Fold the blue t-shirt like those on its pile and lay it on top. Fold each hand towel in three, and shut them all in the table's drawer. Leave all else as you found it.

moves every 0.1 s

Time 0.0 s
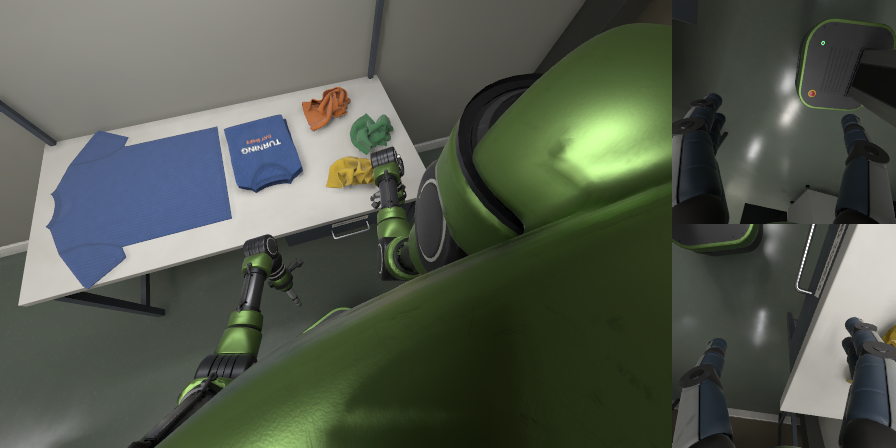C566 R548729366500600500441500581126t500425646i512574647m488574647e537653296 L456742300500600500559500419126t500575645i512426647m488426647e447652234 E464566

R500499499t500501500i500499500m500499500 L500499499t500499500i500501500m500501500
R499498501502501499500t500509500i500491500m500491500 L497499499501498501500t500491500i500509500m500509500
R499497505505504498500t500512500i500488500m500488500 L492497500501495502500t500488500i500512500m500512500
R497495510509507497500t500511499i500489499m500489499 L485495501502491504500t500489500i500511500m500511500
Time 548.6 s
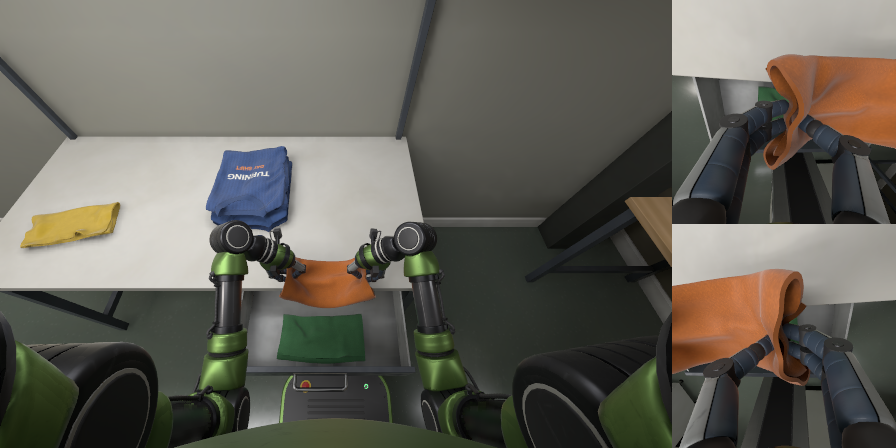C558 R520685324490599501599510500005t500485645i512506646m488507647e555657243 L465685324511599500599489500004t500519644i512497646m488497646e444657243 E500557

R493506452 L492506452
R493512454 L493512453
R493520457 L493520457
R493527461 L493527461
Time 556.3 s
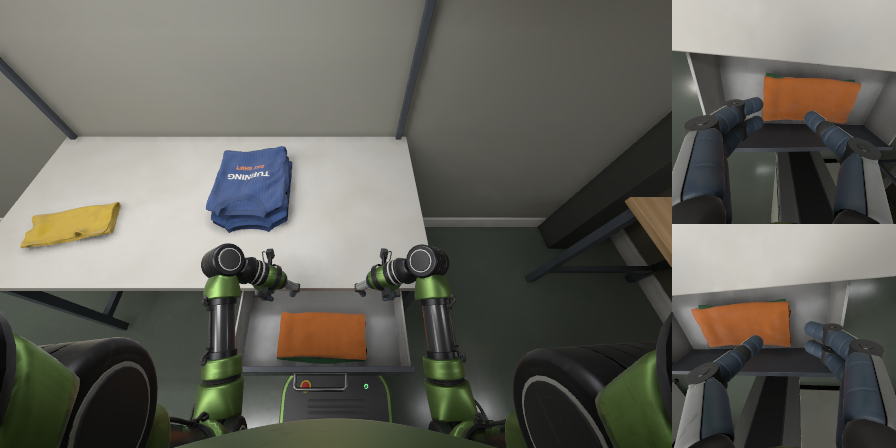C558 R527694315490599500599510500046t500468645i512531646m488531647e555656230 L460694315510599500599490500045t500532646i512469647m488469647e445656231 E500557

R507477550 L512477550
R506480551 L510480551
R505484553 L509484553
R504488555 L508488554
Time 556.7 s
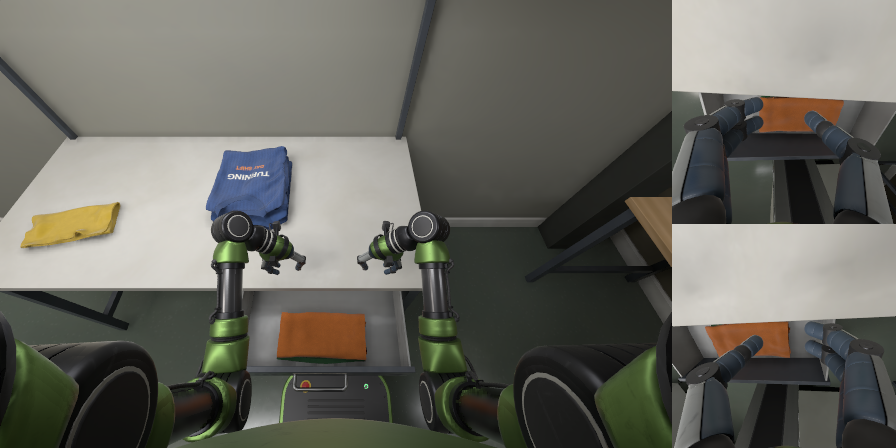C558 R529687335490599500599510500046t500468645i512531646m488531647e554657250 L464687335510599499599490500045t500532646i512469647m488469647e444657250 E500557

R504492556 L507492555
R503494556 L506494556
R503495555 L506495556
R503495555 L505495556
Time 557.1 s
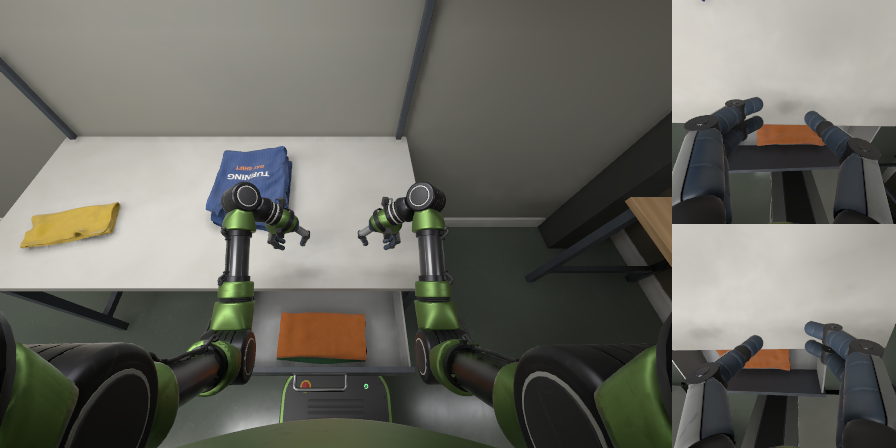C558 R530685352490599499599510500046t500468645i512531646m488531647e554654269 L466685352510599499599490499045t500532646i512469647m488469647e444654269 E500557

R503495556 L505495555501500501500
R503496556 L505496555
R503496554 L506496554
R503496546 L505496546
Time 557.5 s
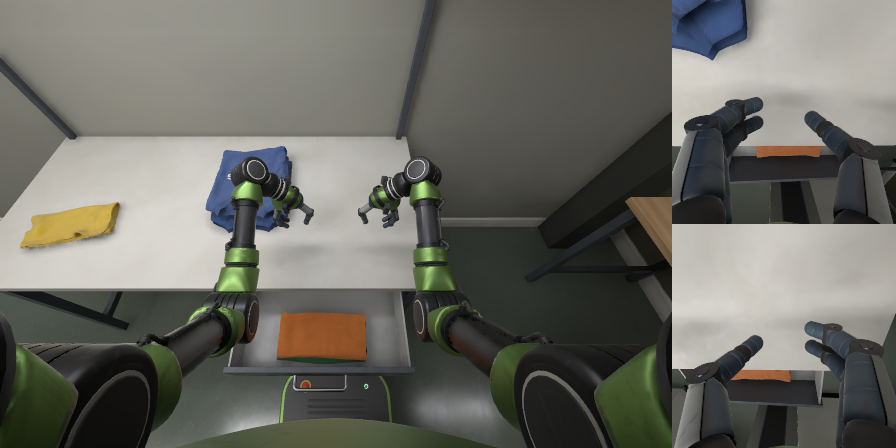C558 R532684373490599499599510500046t500468645i512531646m488531647e554647286 L468684373510600499600490499045t500532646i512469647m488469647e444648286 E500557

R502496536501501499500 L504496536
R501497520 L502497520
hold
R500498501501500500500
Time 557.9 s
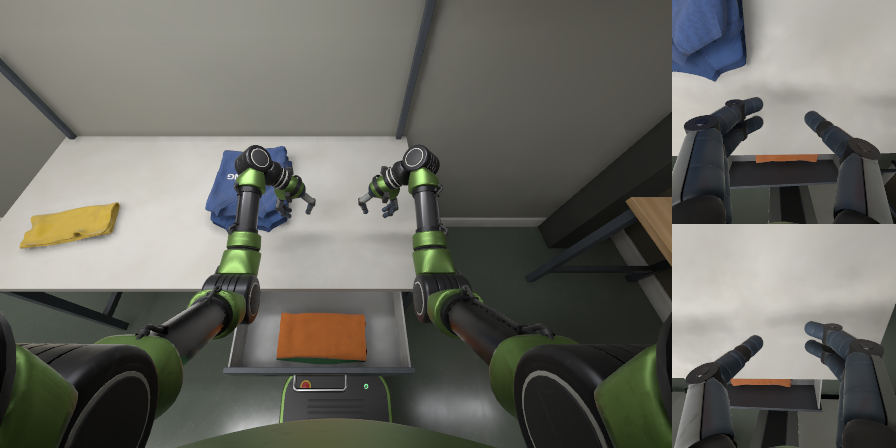C558 R532684380491600500600509499046t500468645i512531646m488531647e555643294 L469684380510600499600490499045t500532646i512469647m488469647e445643294 E500557

hold
hold
hold
B500501500
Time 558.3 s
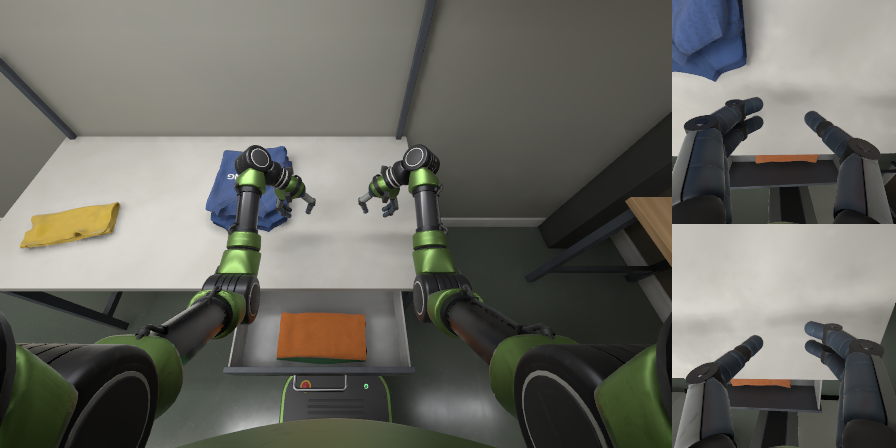C558 R532684381490600500600510499046t500468645i512531646m488531647e555643295 L469684380510600500600490499045t500532646i512469647m488469647e445643295 E500557

L500499500 B501505501
B502510501
B502516502
L497500499 B503521503
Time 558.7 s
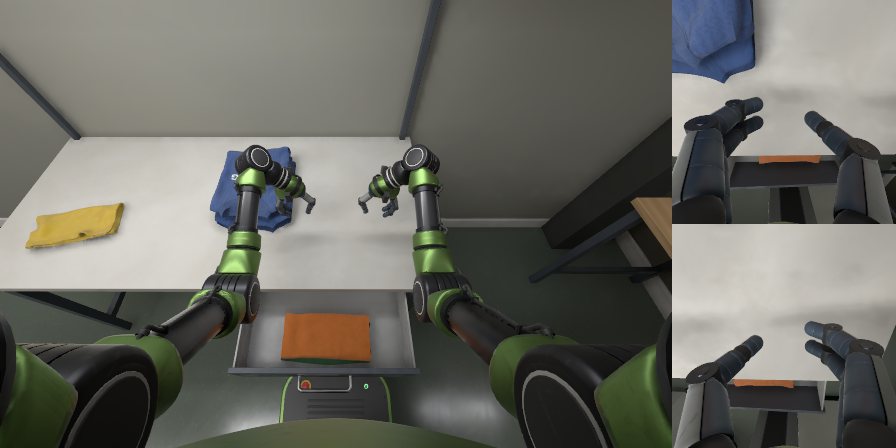C558 R532684381490600500600510499046t500468645i512531646m488531647e555643294 L468684381509600500600491499045t500532646i512469647m488469647e445643295 E500557

R497499499 B504527504
B505532504
B505537505
B506541506
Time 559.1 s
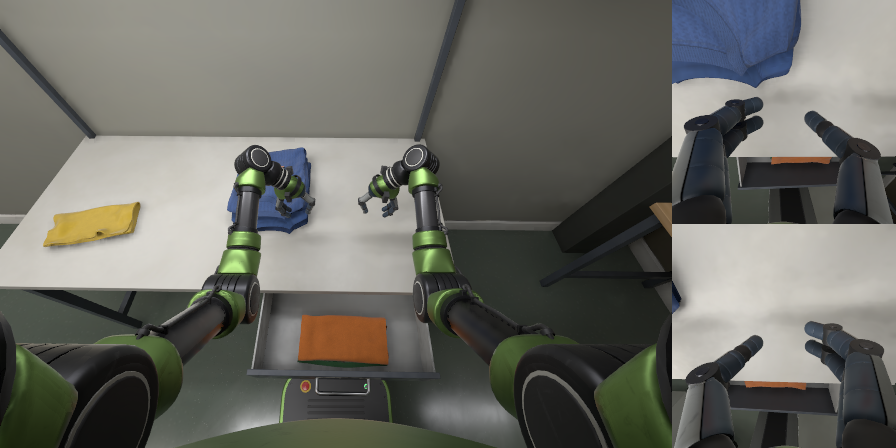C558 R532684381490600500600510499046t500468645i512531646m488531647e554643295 L468684380509600500600491499045t500532646i512469647m488469647e444643295 E500557

B506546506
B507550507
B507554508
B508558508
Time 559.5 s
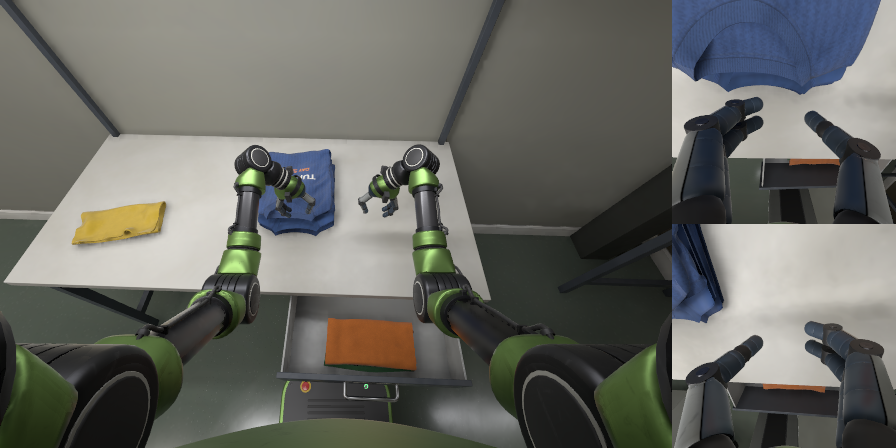C558 R532684380490600500600510499046t500468645i512531646m488531647e557643294 L468684380509600500600491499045t500532646i512469647m488469647e447643294 E500557

B509561508
B509564509
B509567510
B509569509
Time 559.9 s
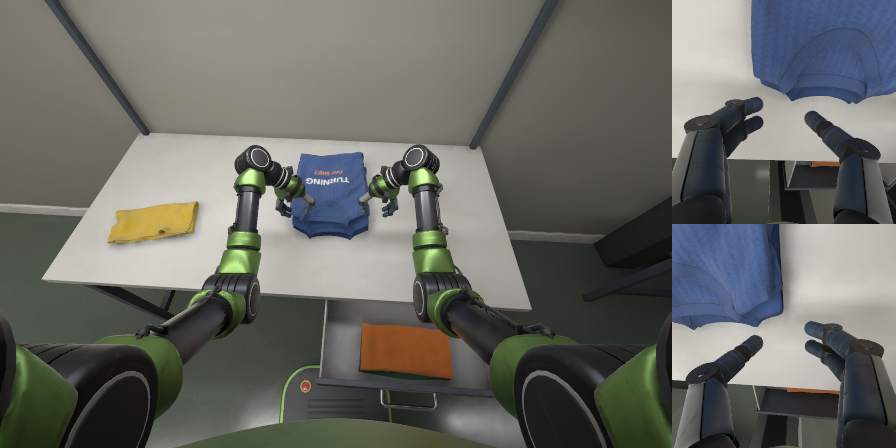C558 R532684380490600500600510499046t500468645i512531646m488531647e558643294 L469684380509600500600491499045t500532646i512469647m488469647e448643294 E500557

B510571509
B510573510
B510574511
B510574510
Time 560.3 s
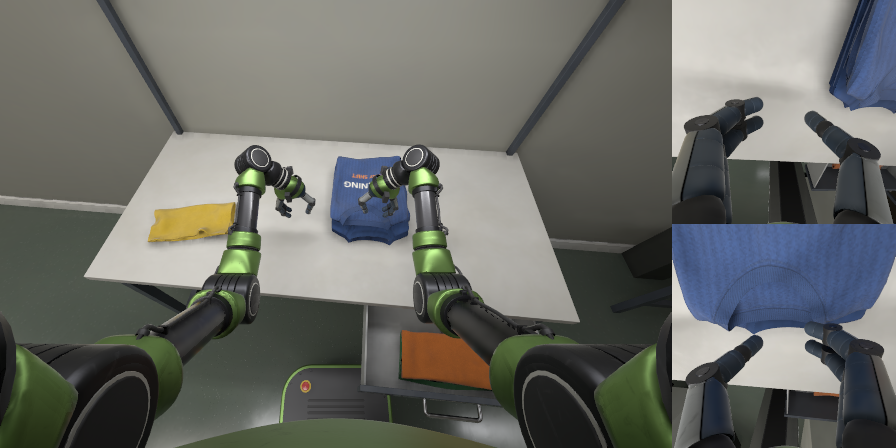C558 R532684380490600500600510499046t500468645i512531646m488531647e559643294 L469684380510600500600490499045t500532646i512469647m488469647e449643294 E500557

B510575510
B510575510
B510574511
B510573510
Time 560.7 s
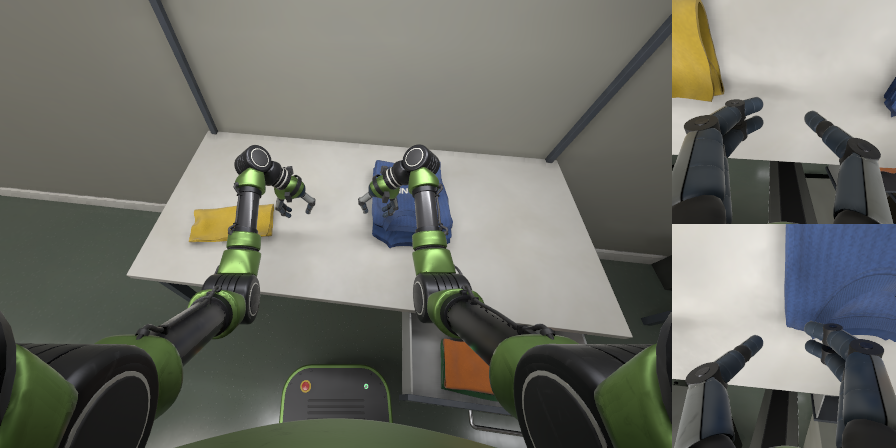C558 R532684380491600500600509499046t500468645i512531646m488531647e559643294 L469684380510600500600490499045t500532646i512469647m488469647e449643294 E500557

B510572510
B510570510
B510568510
B509565509
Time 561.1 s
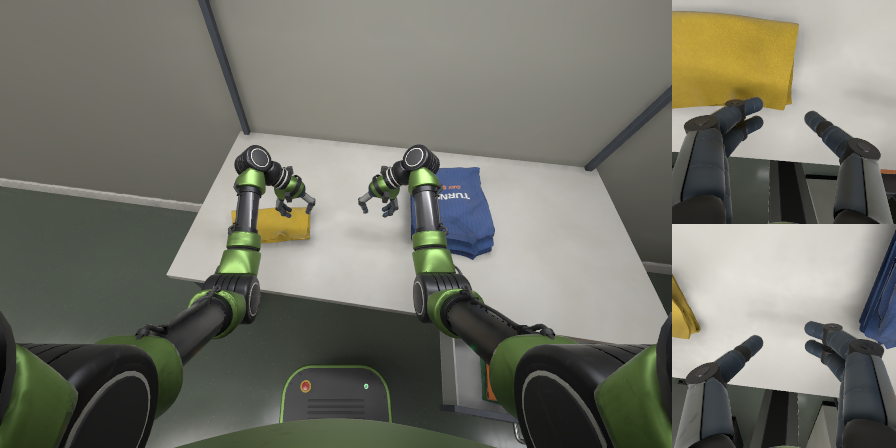C558 R532684380491600500600509499046t500468645i512531646m488531647e559643294 L469684380510600500600490499045t500532646i512469647m488469647e449643294 E500557

B509562508
B508559508
B508556508
B507552507
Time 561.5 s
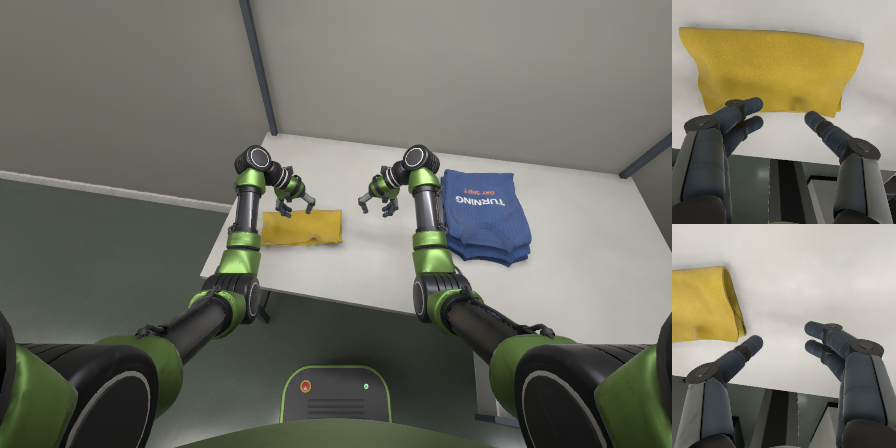C558 R532684380491600500600509499046t500468645i512531646m488531647e558643294 L469684380510600500600490499045t500532646i512469647m488469647e448643294 E500557

B507548506
B506543506
B505539506
B505534505
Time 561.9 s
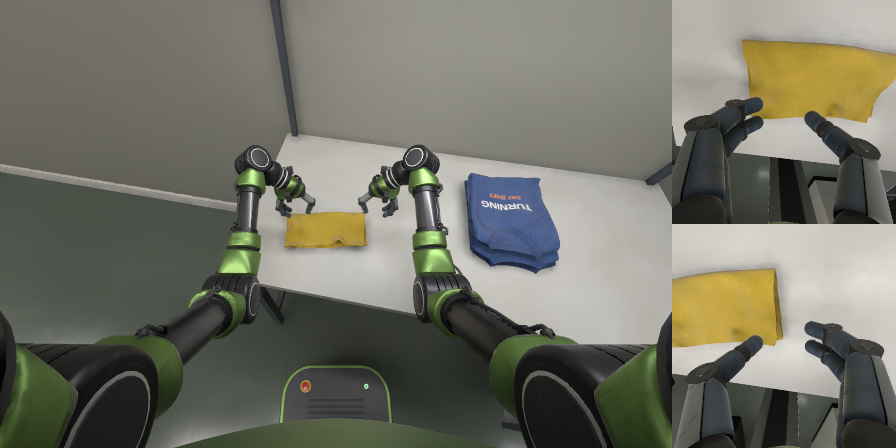C558 R533684380491600500600509499046t500468645i512531646m488531647e555643294 L469684380510600500600490499045t500532646i512469647m488469647e445643294 E500557

B504529504
B503523503
B502518502
B502513502
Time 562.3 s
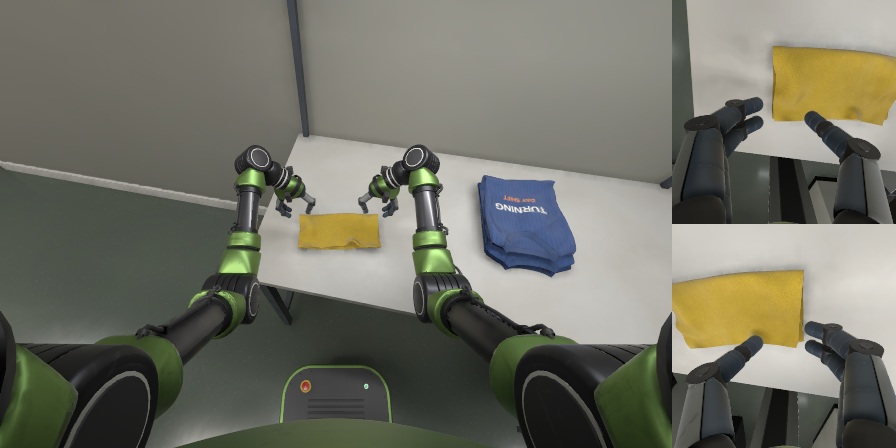C558 R533684380491600500600509499046t500468645i512531646m488531647e556643294 L469684380510600500600490499045t500532646i512469647m488469647e446643294 E500557

B502508501
hold
hold
hold
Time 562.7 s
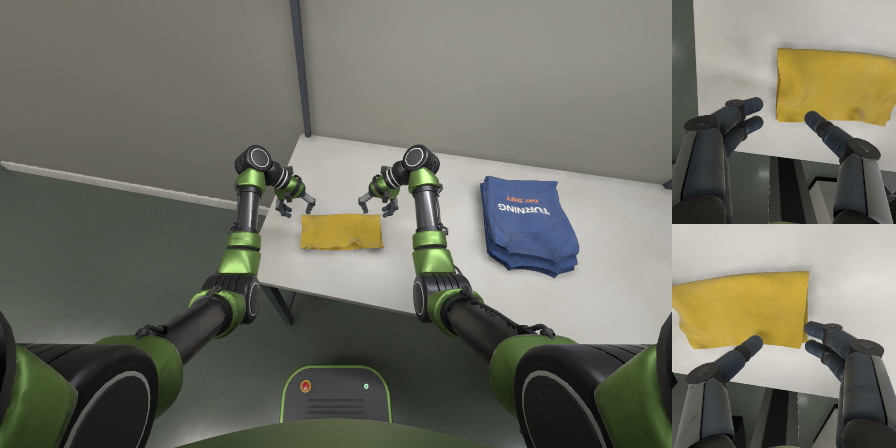C558 R532684380491600500600509499046t500468645i512531646m488531647e555643294 L469684380510600500600490499045t500532646i512469647m488469647e445643294 E500557

hold
hold
hold
hold
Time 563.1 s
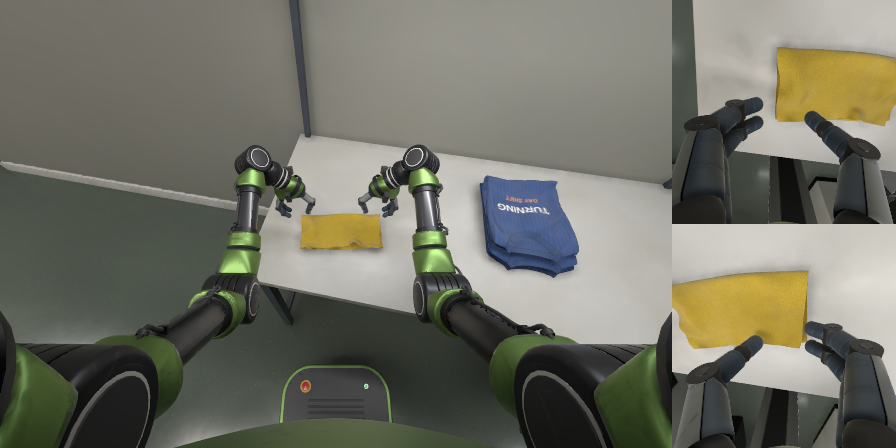C558 R532684380490600500600510499046t500468645i512531646m488531647e555643295 L469684380510600500600490499045t500532646i512469647m488469647e445643295 E500557

hold
hold
R501506499500502501500 L501506499500500499500
R502513498500503502500 L502513498500500498500
R504523498 L503523498
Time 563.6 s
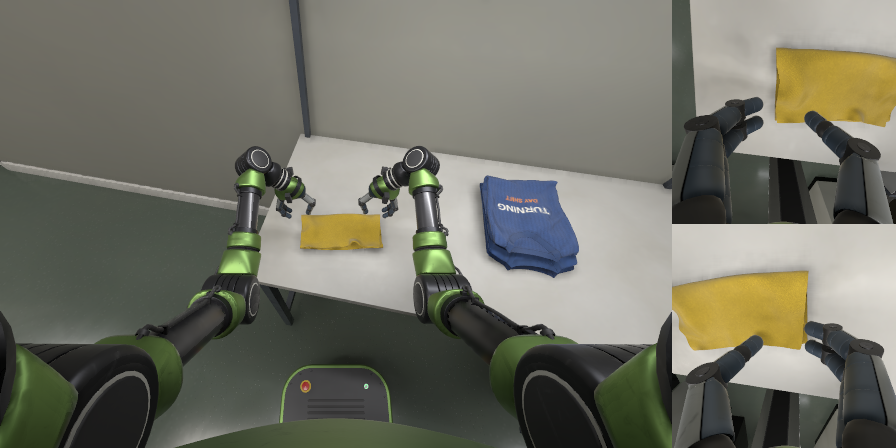C558 R532685380490599500599510498046t500468645i512531646m488531647e555643294 L469685380510599500599490499045t500532646i512469647m488469647e444643295 E500557

R505529498 L504529498
R506534499 L504534498
R506536499 L505536498
R506536498 L505537498
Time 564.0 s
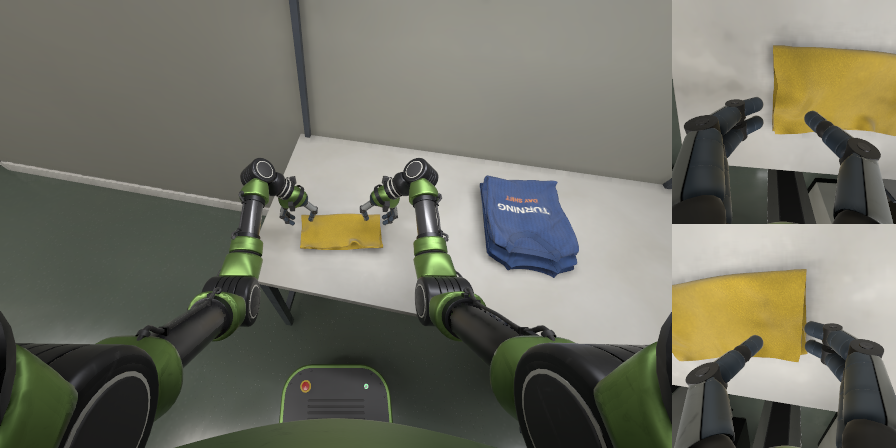C558 R534696380489599500599511497046t500468645i512531646m488531647e556644293 L470696380511599500599489499045t500532646i512469647m488469647e445644294 E500557

R506535498 L505535498
R505531498 L504531498
R504526499 L503526498
R503520499 L502520498
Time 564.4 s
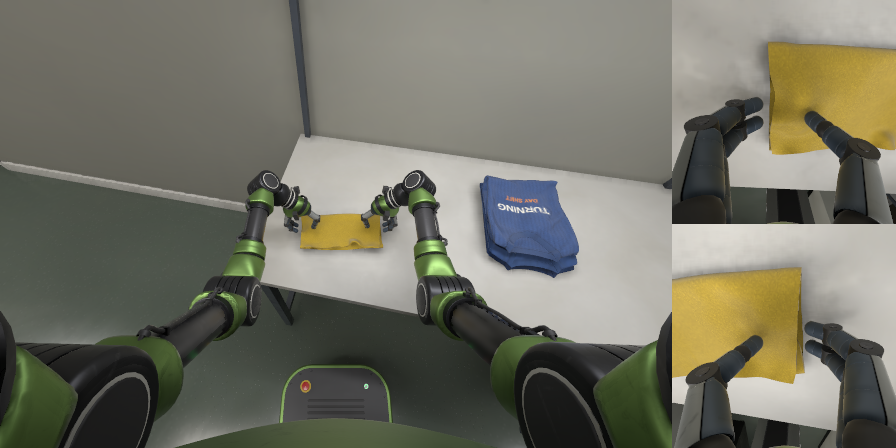C558 R536708380489599500599511497046t500468645i512531646m488531647e556643293 L472708380511599500599489499045t500532646i512469647m488469647e445643294 E500557

R502515499 L502515498
R501510499 L502510498
R501506499 L501507499
R501503499
